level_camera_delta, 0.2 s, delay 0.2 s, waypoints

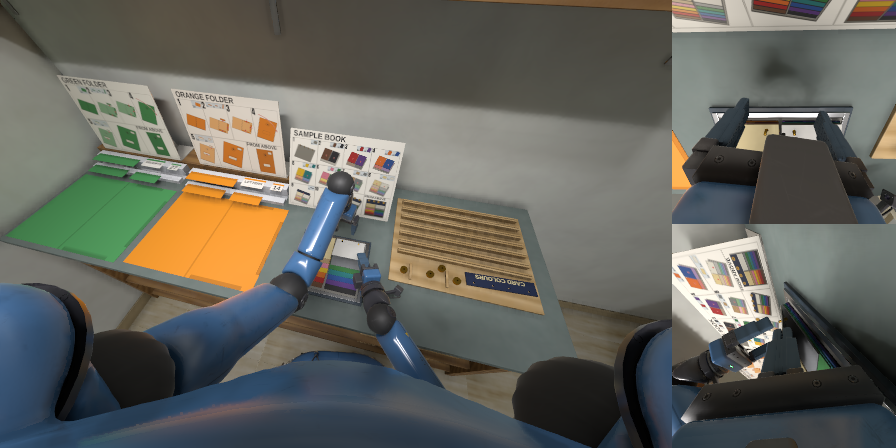R 86 681 350, -14 29 94, -7 95 -31, 1. L 17 669 474, 1 100 8, 91 2 -41, 94. Base. Camera 731, 0 81 58, 100 0 0

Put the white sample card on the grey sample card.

R500500499500500500521 L500500501500499500500 B500500500
